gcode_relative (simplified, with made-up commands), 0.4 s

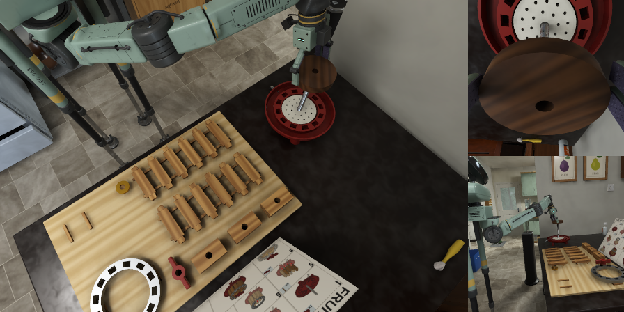R 757 467 984, 28 2 -96, -9 100 0, 116. Base. Camera 999 -46 1551, -30 28 -91, 67 74 0

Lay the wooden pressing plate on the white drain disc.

G91 G1 X1.1 Y-2.4 Z-7.2 A0.0 B0.1 C0.5 S106.7
